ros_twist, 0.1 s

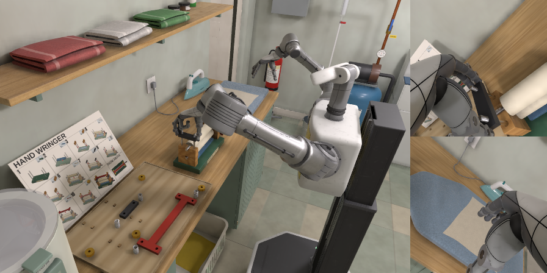R 412 -534 1106, 0 0 -100, 100 0 0, 104, tips 9 -10 133, 25 112 135, 7 113 135, -11 113 131. L 604 103 1046, 3 16 -99, -100 8 -2, 80, tips 11 -2 134, 26 -99 136, 7 -99 135, -11 -46 60. Base. Camera 164 1111 1747, 28 -79 -54, -93 -35 3

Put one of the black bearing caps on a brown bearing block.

right_twist: {linear: {x: 0.000, y: 0.000, z: 0.000}, angular: {x: 0.00, y: 0.00, z: 0.00}}
right_gripper: {position: 0.104}
right_thumb: {thumb_x: 0.000, thumb_y: 0.000, thumb_z: 0.000}
right_index: {index_x: 0.000, index_y: 0.000, index_z: 0.000}
right_middle: {middle_x: 0.000, middle_y: 0.000, middle_z: 0.000}
right_ring: {ring_x: 0.000, ring_y: 0.000, ring_z: 0.000}
left_twist: {linear: {x: 0.000, y: -0.004, z: -0.120}, angular: {x: 0.00, y: 0.00, z: 0.00}}
left_gripper: {position: 0.066}
left_thumb: {thumb_x: 0.000, thumb_y: 0.000, thumb_z: 0.000}
left_index: {index_x: 0.000, index_y: 0.000, index_z: 0.000}
left_middle: {middle_x: 0.000, middle_y: 0.000, middle_z: 0.000}
left_ring: {ring_x: 0.000, ring_y: 0.000, ring_z: 0.000}
cmd_vel: {linear: {x: 0.000, y: 0.000}, angular: {z: 0.00}}
